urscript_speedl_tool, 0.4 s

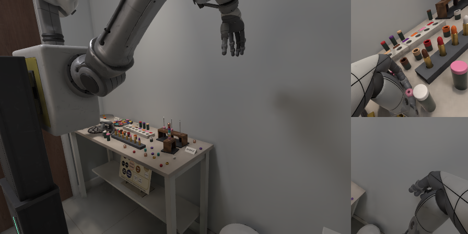R 210 -40 765, 0 100 0, 62 0 78, 104, tips 9 -10 133, 25 112 135, 7 113 135, -11 113 131. L -501 494 1289, 16 98 -11, -84 8 -53, 5, tips 17 -34 122, 19 -64 123, 7 -47 70, -11 -45 63. Base. Camera 1298, -1 27 96, 100 2 0

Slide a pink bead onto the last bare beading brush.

speedl(in_tool([0.000, 0.000, 0.000, 0.00, 0.00, 0.00]), a=5) # right
rq_move(0) # right
set_thumb([0.000, 0.000, 0.000]) # right
set_index([0.000, 0.000, 0.000]) # right
set_middle([0.000, 0.000, 0.000]) # right
set_ring([0.000, 0.000, 0.000]) # right
speedl(in_tool([0.013, -0.006, -0.069, 0.00, 0.00, 0.00]), a=5) # left
rq_move(249) # left
set_thumb([0.000, 0.000, 0.000]) # left
set_index([0.000, -0.005, 0.002]) # left
set_middle([0.000, -0.003, 0.002]) # left
set_ring([0.000, -0.002, 0.002]) # left
set_base([0.000, 0.000, 0.000])
